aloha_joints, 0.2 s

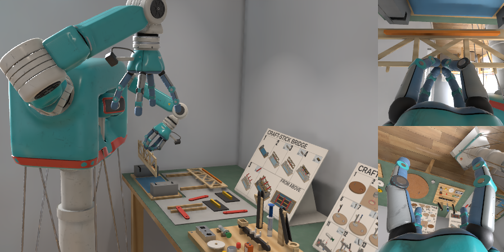R joints 67 92 -28 121 -61 113 145, 310 -371 480, 0 0 -100, 0 100 0, 126, tips 0 -73 123, 72 0 123, 0 72 123, -72 0 123. L joints -25 86 -5 100 -80 101 -16, 113 553 162, -62 -26 -74, 77 -37 -52, 6, tips 0 10 121, 11 0 122, 0 -9 120, -9 0 120. Torso joints 568. Base. Camera 542 -1416 633, -12 98 -18, 99 13 2
[-0.438, 1.502, -0.080, 1.738, -1.398, 1.757, -0.288, 0.05, 0.000, 0.010, 0.121, 0.011, 0.000, 0.122, 0.000, -0.009, 0.120, -0.009, 0.000, 0.120, 1.165, 1.603, -0.486, 2.107, -1.062, 1.974, 2.523, 1.00, 0.000, -0.073, 0.123, 0.072, 0.000, 0.123, 0.000, 0.072, 0.123, -0.072, 0.000, 0.123, 0.568, 0.000, 0.000, 0.000]

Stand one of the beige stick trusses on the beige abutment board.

[-0.347, 1.493, -0.211, 1.697, -1.373, 1.774, -0.294, 0.00, 0.000, -0.003, 0.112, -0.012, 0.000, 0.105, 0.000, 0.008, 0.110, 0.008, 0.000, 0.110, 1.166, 1.602, -0.487, 2.106, -1.061, 1.976, 2.523, 1.00, 0.000, -0.073, 0.123, 0.072, 0.000, 0.123, 0.000, 0.072, 0.123, -0.072, 0.000, 0.123, 0.568, 0.000, 0.000, 0.001]
